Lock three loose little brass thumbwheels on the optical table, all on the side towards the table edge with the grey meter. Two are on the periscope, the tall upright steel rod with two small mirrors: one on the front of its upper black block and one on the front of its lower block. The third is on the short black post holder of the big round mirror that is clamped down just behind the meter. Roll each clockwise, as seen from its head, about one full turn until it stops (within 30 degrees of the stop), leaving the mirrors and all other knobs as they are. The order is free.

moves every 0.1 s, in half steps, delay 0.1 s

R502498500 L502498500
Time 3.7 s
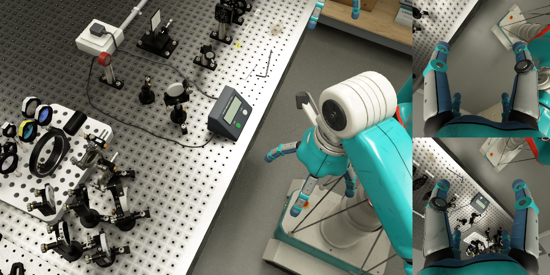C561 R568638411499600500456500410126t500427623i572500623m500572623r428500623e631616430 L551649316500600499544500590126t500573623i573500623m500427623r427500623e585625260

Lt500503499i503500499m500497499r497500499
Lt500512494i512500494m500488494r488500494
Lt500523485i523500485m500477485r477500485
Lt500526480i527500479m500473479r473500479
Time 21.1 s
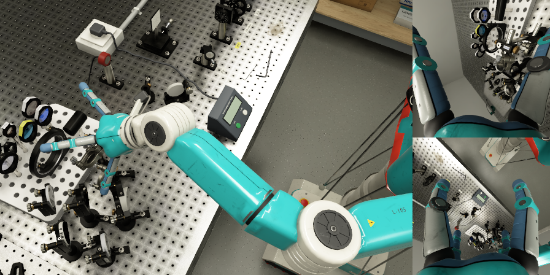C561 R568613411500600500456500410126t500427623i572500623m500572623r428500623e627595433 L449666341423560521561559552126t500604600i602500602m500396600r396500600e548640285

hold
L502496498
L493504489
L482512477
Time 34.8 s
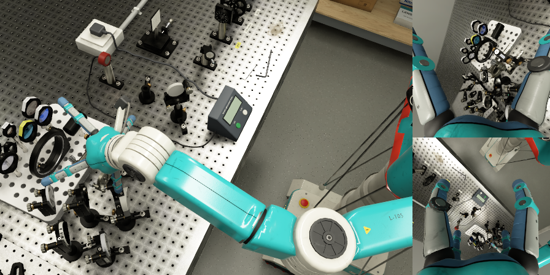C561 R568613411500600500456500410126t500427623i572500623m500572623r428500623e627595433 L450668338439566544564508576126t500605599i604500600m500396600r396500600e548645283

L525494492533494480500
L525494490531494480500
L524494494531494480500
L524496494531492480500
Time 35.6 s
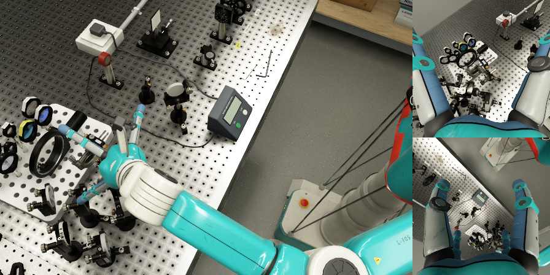C561 R568613411500600500456500410126t500427623i572500623m500572623r428500623e627595433 L460666336452555568551454573126t500605599i604500600m500396600r396500600e552650270

L524498500533494480500
L522498498531494480500
L522498498531492480500
L522498500531492480500
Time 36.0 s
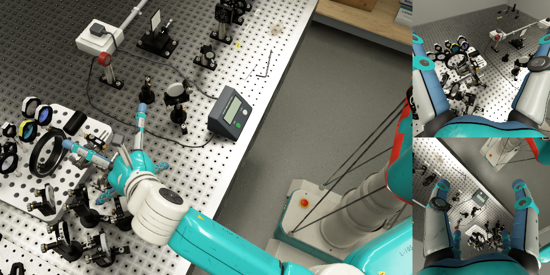C561 R568613411500600500456500410126t500427623i572500623m500572623r428500623e627595433 L465666335456545578538431561126t500605599i604500600m500396600r396500600e555654265

L522498501531494482500
L522498503533494482500
L522500501533494480500e516512477
L520500501531494480500e517516479
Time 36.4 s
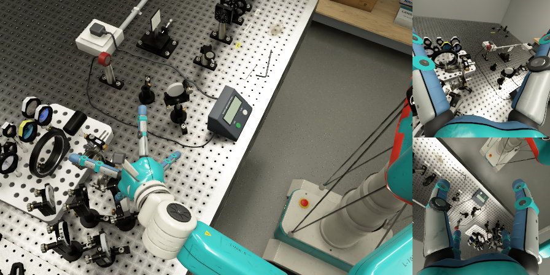C561 R568613411500600500456500410126t500427623i572500623m500572623r428500623e627595433 L470666336457529586521411541126t500605599i604500600m500396600r396500600e558657260

L518498503527494484500e511518485
L516500505523496486500
L512498503517496489500
L510498503513498493500
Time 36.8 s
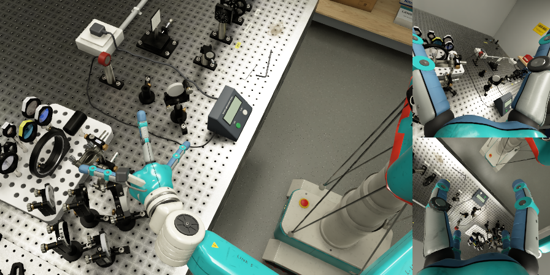C561 R568613411500600500456500410126t500427623i572500623m500572623r428500623e627595433 L473666337457519588509404526126t500605599i604500600m500396600r396500600e561660257

hold
hold
L502498500500500500500
hold
hold
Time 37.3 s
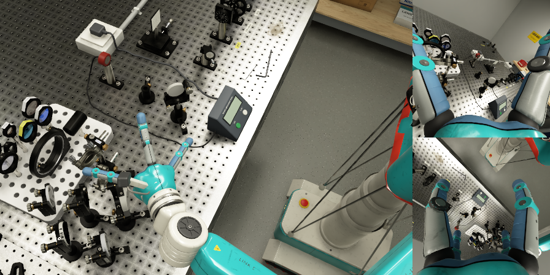C561 R568613411500600500456500410126t500427623i572500623m500572623r428500623e627595433 L473666337457517588508403523126t500605599i604500600m500396600r396500600e561661256

Lt500496504i500500499m500503503r500500499
Lt500487513i497500503m500512512r503500503
Lt500478519i494500506m500523519r506500506
Lt500475517i494500506m500525517r506500506
Lm500520511
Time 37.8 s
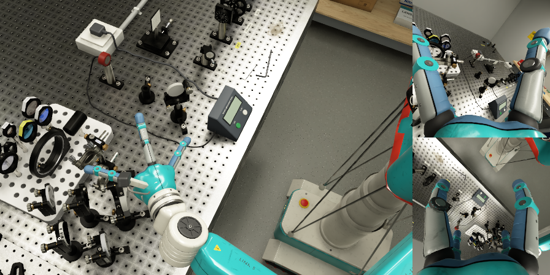C561 R568613411500600500456500410126t500427623i572500623m500572623r428500623e627595433 L473666337457518588508403523126t500588615i597500607m500412615r403500607e561661256

Lt500489505
hold
hold
L502500500502496500500t500495500m500503500
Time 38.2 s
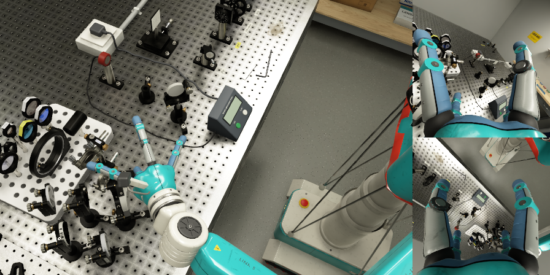C561 R568613411500600500456500410126t500427623i572500623m500572623r428500623e627595433 L473666337457518588508403523126t500573623i593500611m500428623r407500611e561661256

L502502500502490500500t500488500m500512500
L502506502502486500500m500512500
L504510502504484502500t500490500m500511500
L504510502504482502500t500493500m500511500
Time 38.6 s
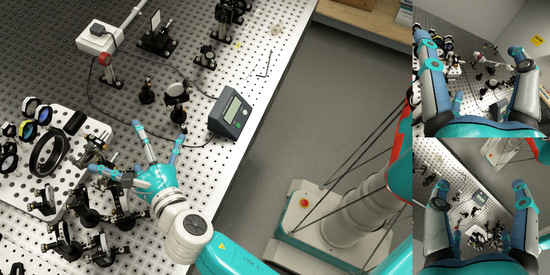C561 R568613411500600500456500410126t500427623i572500623m500572623r428500623e627595433 L473668337450516585506403522109t500561624i593500611m500439623r407500611e563661254

L502508502504482500500t500494500m500511500
L502508504504482500500t500495500m500511500
L502510504506482500500t500494500m500511500
L500510504506484500500t500493500m500512500
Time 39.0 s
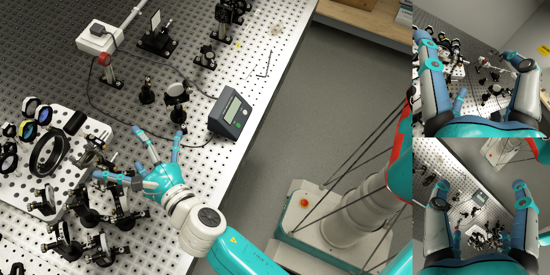C561 R568613411500600500456500410126t500427623i572500623m500572623r428500623e627595433 L473671338437513577503402519087t500553624i593500611m500453623r407500611e564659253

L500508502504484502500t500492500m500512500
L500508504504482502500t500492500m500512500
L500510504504482500500t500492500m500512500
L498508504504482500500t500492500m500513500
